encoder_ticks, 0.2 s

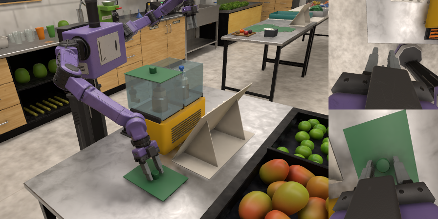R joints 85 55 61 64 -84 -44 50, 635 -494 25, 41 -15 -90, -34 -94 0, 48. L joints 132 79 79 97 -31 -128 42, 474 428 427, 27 -12 -96, -40 -92 0, 26. Torso joints 736. Base. Camera 1039 -1212 718, -39 80 -45, 91 42 -4
3016,2670,2746,2774,1091,1550,2621,48,3554,2946,2942,3147,1693,597,2527,26,736,0,0,2048

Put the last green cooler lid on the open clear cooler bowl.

3016,2668,2744,2774,1089,1549,2630,8,3554,2946,2942,3147,1693,597,2527,26,736,0,0,2048
